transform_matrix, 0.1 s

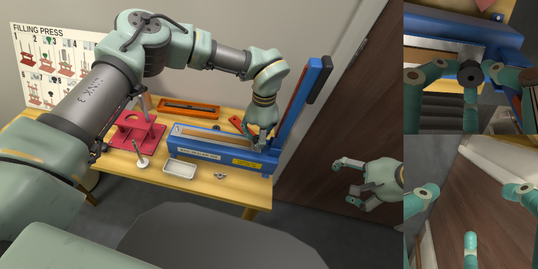R 453 -292 988, 40 13 -91, 91 2 41, 80, tips 0 -48 147, 42 24 147, -42 24 147. L 528 -34 983, -3 -12 -99, 71 -71 6, 28, tips 0 22 146, 19 -11 146, -19 -11 146. Base. Head 17 50. Camera 100 20 1476, 61 19 -77, 29 -96 0
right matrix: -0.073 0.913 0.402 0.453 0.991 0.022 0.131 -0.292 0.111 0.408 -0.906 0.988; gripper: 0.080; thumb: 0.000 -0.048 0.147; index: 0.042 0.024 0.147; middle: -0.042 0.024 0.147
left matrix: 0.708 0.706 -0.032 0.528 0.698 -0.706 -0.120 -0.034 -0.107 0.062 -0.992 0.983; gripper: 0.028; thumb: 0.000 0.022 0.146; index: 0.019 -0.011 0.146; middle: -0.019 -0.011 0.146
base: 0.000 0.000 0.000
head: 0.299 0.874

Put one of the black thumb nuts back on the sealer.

right thumb: 0.000 -0.049 0.147; middle: -0.042 0.023 0.147
left matrix: 0.641 0.767 -0.022 0.528 0.760 -0.638 -0.121 -0.033 -0.107 0.061 -0.992 0.981; gripper: 0.013; thumb: 0.000 0.014 0.143; index: 0.009 -0.005 0.141; middle: -0.010 -0.006 0.142
head: 0.297 0.873
